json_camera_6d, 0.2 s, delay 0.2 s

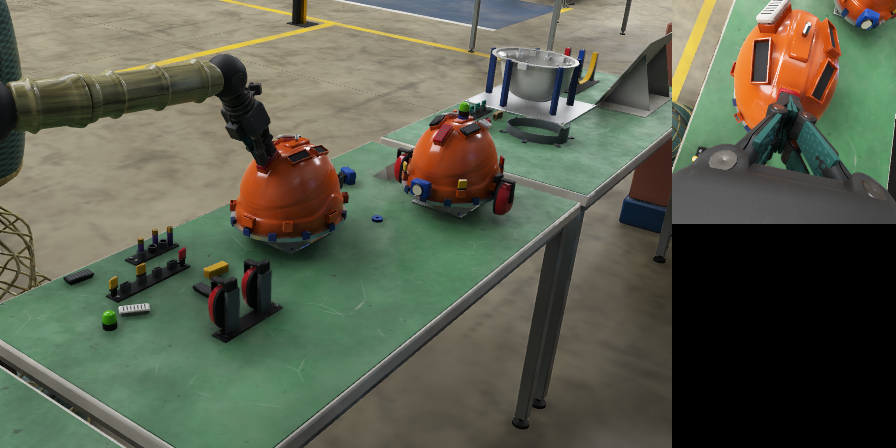R -156 -155 1785, 27 59 76, 80 30 -51, 0. Base. Camera 875, 5 -90 -43
{"arm": {"position": [-0.156, -0.155, 1.785], "rotation": [0.527, -0.754, 0.392, 0.805, 0.296, -0.514], "gripper": 0.000}, "base": [0.000, 0.000, 0.000]}

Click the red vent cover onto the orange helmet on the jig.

{"arm": {"position": [-0.162, -0.160, 1.777], "rotation": [0.536, -0.745, 0.397, 0.802, 0.302, -0.515], "gripper": 0.000}, "base": [0.000, 0.000, 0.003]}
